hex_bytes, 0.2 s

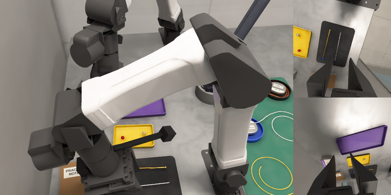R -98 557 566, -1 98 -18, 100 1 2, 44. L -18 555 287, 20 98 4, 14 1 -99, 44. Camera 635, 0 72 69, 100 0 0

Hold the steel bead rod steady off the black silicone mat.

69682A86C7DD7B165569D8877FD85380083480369C
